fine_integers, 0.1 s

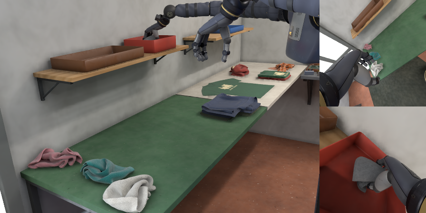R 742 -530 423, 11 -6 -99, 89 -43 13, 41, tips 15 19 124, 21 74 125, 4 74 125, -12 74 121, -28 77 109. L 459 288 483, 0 0 -100, -82 58 0, 52, tips 15 -13 124, 21 -80 125, 4 -80 125, -13 -81 122, -27 -83 109. Base. Camera 548 1229 647, 9 -94 -32, -100 -7 -5
74181,-53014,42300,25703,16055,955,4059,1519,1852,12414,2096,7381,12545,371,7441,12517,-1248,7448,12146,-2760,7682,10949,45883,28775,48335,-14429,27895,-33,5165,1471,-1330,12403,2136,-7987,12503,385,-8004,12503,-1259,-8097,12161,-2713,-8306,10920,0,0,0

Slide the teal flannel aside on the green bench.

74214,-53018,42394,25788,16111,887,4922,1520,1458,12414,2096,7868,12544,371,7868,12517,-1249,7981,12145,-2760,8109,10948,45888,28771,48331,-14432,27898,-38,5186,1476,-1352,12403,2132,-7962,12505,390,-7924,12502,-1257,-8112,12163,-2704,-8306,10921,9,0,0
